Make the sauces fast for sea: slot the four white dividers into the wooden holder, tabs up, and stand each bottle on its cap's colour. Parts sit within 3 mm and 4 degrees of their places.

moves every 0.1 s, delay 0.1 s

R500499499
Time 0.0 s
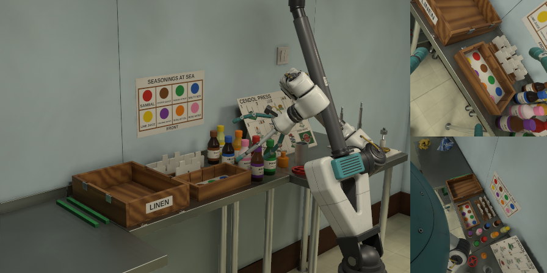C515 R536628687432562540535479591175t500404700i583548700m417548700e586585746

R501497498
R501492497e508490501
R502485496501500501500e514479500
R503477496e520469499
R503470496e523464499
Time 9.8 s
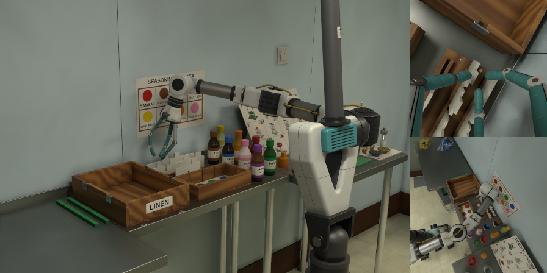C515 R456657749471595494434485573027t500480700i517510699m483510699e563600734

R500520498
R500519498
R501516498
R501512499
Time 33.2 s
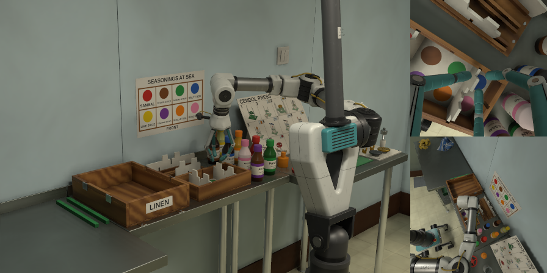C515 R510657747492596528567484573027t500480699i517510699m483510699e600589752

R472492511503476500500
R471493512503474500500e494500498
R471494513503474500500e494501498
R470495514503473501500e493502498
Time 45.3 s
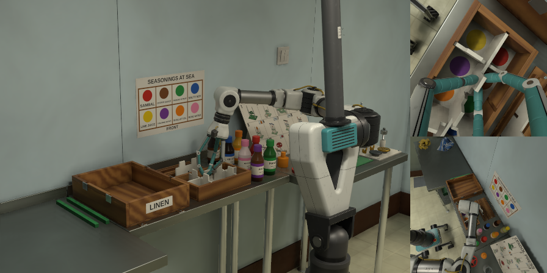C515 R502666724475597494430486570018t500491698i514511700m483509699e605603754

Rt500494500i503502500m498501500
Rt500492501i501500500m500501500
Rt500492501i501499500
Rt500495501i500498500m501500500
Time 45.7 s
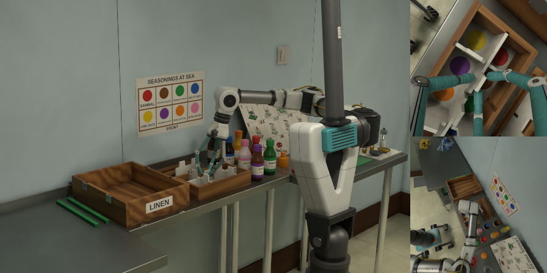C515 R502666724475597494430486570026t500483699i517512700m482510699e605603754

hold
Ri500499500
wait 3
R500494498
R500489499
R499481500
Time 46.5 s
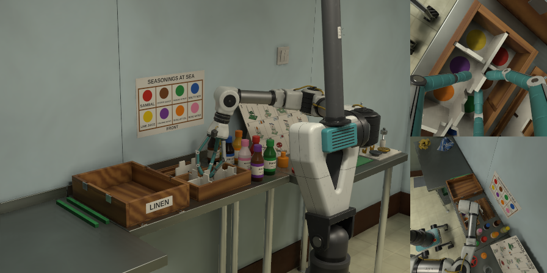C515 R502665723475597494430486570027t500481699i517510700m483510699e605602754

R497476502
R491475506501500499500
R485476512502501498500
R477480520503502496500
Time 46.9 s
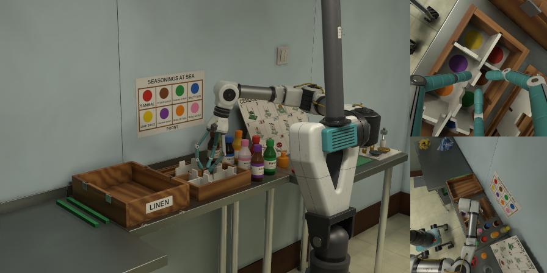C515 R500658726476597495430486570027t500481699i517510700m483510699e602599753

R470484527504503495500e470485489
R464488534505503495500e464485486
R460491537506503495500
R461495536506503495500
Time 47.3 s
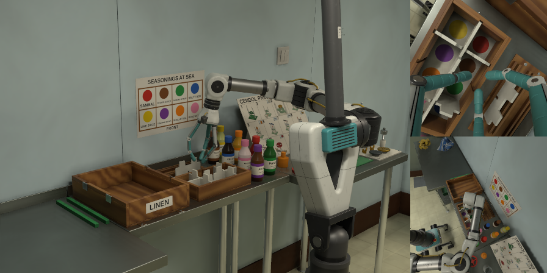C515 R492654734481598499431487571027t500481699i517510700m483510699e591594750

R463497533506503495500
R469500528506503496500
R475502523505503497500
R482505517504502498500
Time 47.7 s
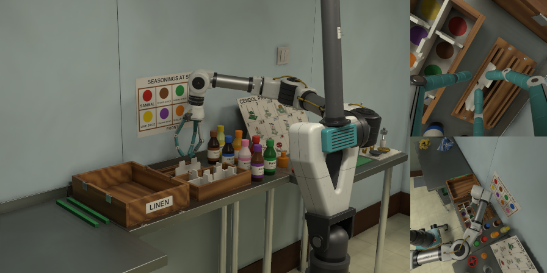C515 R481654746487599505432488573027t500481699i517510700m483510699e579592743

R488506511
R494506505
hold
hold
